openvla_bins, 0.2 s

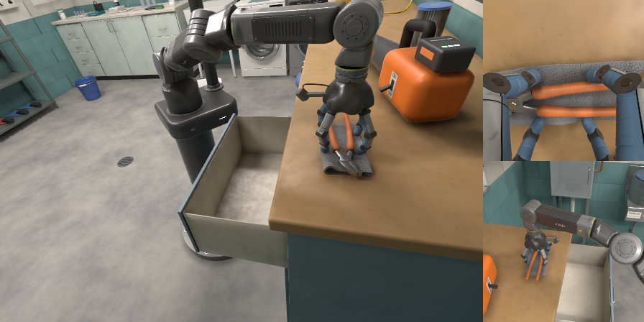R 239 -53 597, 14 76 63, 85 -42 32, 87, tips 0 -51 147, 51 -1 147, -1 52 147, -52 0 147. Camera 624, -13 -76 -63

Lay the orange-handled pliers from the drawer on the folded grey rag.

128 126 127 128 128 128 140 128 130 128 124 128 128 128 124 128 131 129 128
